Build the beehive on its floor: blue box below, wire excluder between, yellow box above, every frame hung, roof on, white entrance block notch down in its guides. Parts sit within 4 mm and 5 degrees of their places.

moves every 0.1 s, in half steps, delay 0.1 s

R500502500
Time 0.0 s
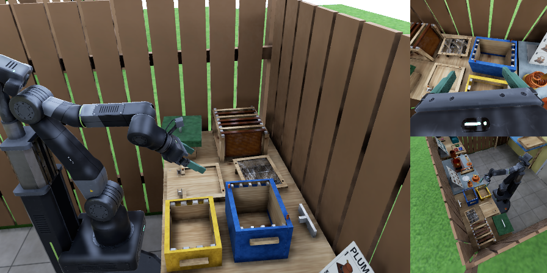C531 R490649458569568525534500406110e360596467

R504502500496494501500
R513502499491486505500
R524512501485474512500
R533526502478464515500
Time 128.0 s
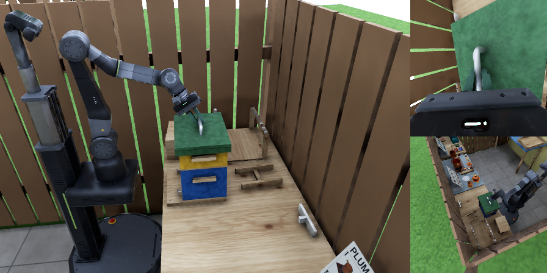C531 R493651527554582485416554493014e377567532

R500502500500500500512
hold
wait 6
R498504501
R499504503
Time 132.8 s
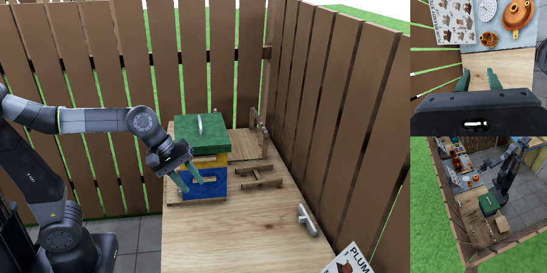C531 R489636403555582485416554492040e368568400

B499465500
B499472500
B499479500
B500486500
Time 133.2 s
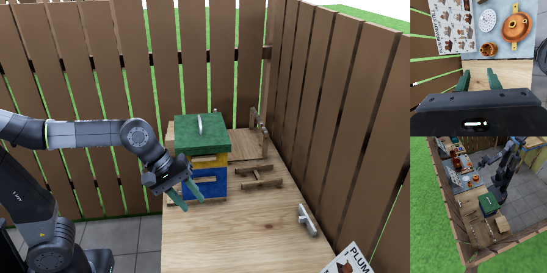C531 R489636389555582485416554492040e368568387

B500494500
hold
hold
hold
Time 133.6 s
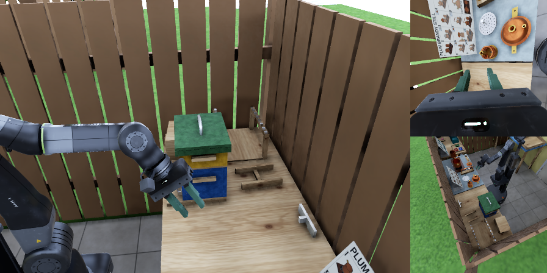C531 R489636386555582485416554492040e368568386

hold
R512502508498494501500
R527504520494488500500
R545522534489482500500
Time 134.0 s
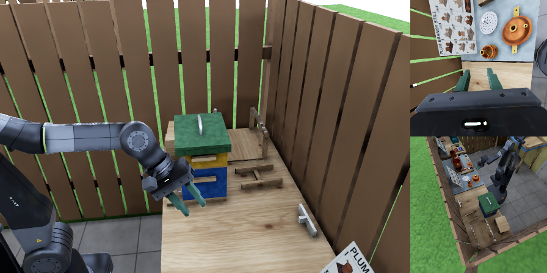C531 R492636388555582485417554487040e371568386

R558542546487476501500
R567554552485472501500
R568558553485470501500
R568558555485470501500
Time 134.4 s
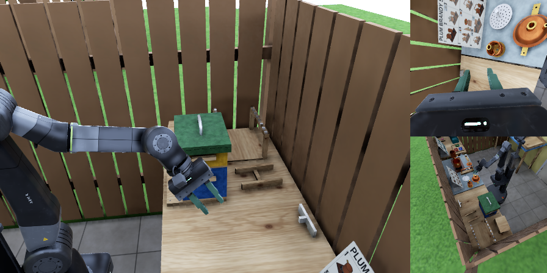C531 R506646399557581488421550466040e388567392

R568560555485470499500
R568562553485470499500
R568560553485470499500
R568560553485470499500
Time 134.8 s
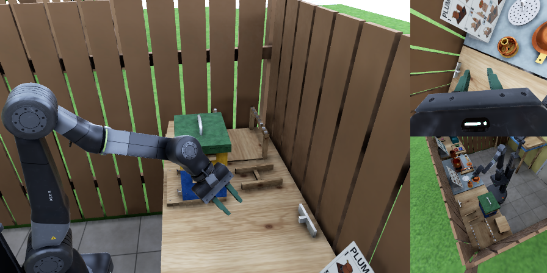C531 R521659412559580491431544443040e407570400

R568562553485470501500
R568560553485470501500
R568560553485470499500
R568560553485470499500
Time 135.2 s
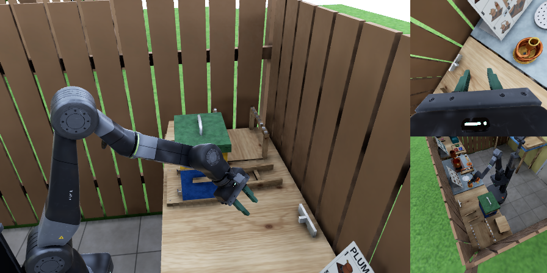C531 R536672424560580495445536424040e426577409

R568560553485470499500
R568560553485470501500
R568560553485470501500
R565560552485470499500
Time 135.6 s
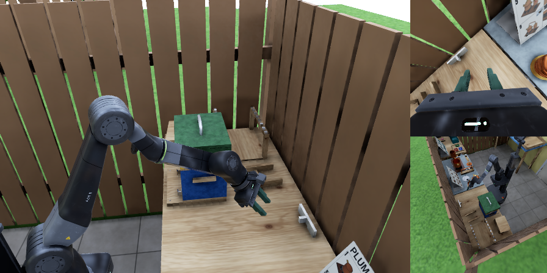C531 R551685436559581499464525410040e442588417

R565558552485470499500
R567558552485472499500
R567560552485472499500
R565560552485470501500
